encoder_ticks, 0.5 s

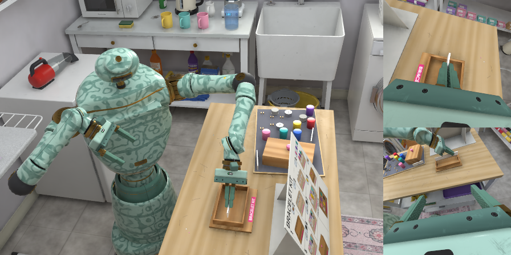R joints 91 46 -38 143 -125 101 10, 398 -98 1101, 46 64 -62, 80 -60 -3, 110. L joints -56 137 58 94 -95 33 5, 664 167 936, 55 -41 -72, -61 -79 -2, 3. Torso joints 215. Base. Camera 1511 -267 2013, -74 28 -61, 42 91 -8
3085,2566,1617,3673,623,3195,2166,110,1414,3602,2707,3122,966,2427,2109,3,215,0,0,2048

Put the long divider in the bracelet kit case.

3088,2565,1618,3672,624,3197,2166,110,1398,3605,2719,3106,989,2457,2067,0,214,0,0,2048
